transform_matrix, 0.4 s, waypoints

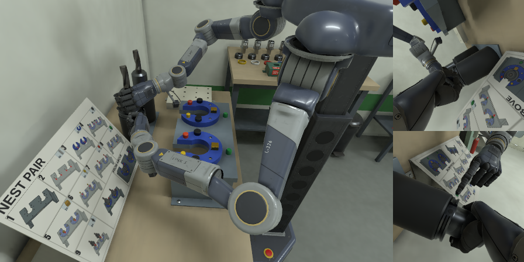R 612 -44 193, 93 -15 -33, 17 98 4, 33, tips 15 18 123, 23 74 126, 5 57 121, -13 64 118, -27 74 110. L 577 74 173, 89 -41 -18, 42 91 -1, 0, tips 32 -78 94, 29 -110 121, 5 -41 64, -10 -38 59, -22 -37 55. Base. Camera 308 662 656, 2 -77 -64, -100 -5 3
right matrix: -0.316 0.171 0.933 0.612 0.089 0.985 -0.150 -0.044 -0.945 0.035 -0.327 0.193; gripper: 0.033; thumb: 0.015 0.018 0.123; index: 0.023 0.074 0.126; middle: 0.005 0.057 0.121; ring: -0.013 0.064 0.118; little: -0.027 0.074 0.110
left matrix: -0.163 0.416 0.895 0.577 0.069 0.909 -0.410 0.074 -0.984 -0.005 -0.177 0.173; gripper: 0.000; thumb: 0.032 -0.078 0.094; index: 0.029 -0.110 0.121; middle: 0.005 -0.041 0.064; ring: -0.010 -0.038 0.059; little: -0.022 -0.037 0.055
base: 0.000 0.000 0.000

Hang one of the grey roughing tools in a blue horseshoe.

right matrix: -0.399 0.184 0.898 0.615 0.232 0.968 -0.096 -0.052 -0.887 0.170 -0.429 0.207; gripper: 0.018; thumb: 0.018 0.051 0.114; index: 0.022 0.062 0.125; middle: 0.005 0.046 0.115; ring: -0.013 0.059 0.118; little: -0.026 0.072 0.110
left matrix: -0.162 0.416 0.895 0.577 0.070 0.909 -0.410 0.071 -0.984 -0.004 -0.176 0.174; middle: 0.005 -0.040 0.064
base: 0.000 -0.001 -0.001
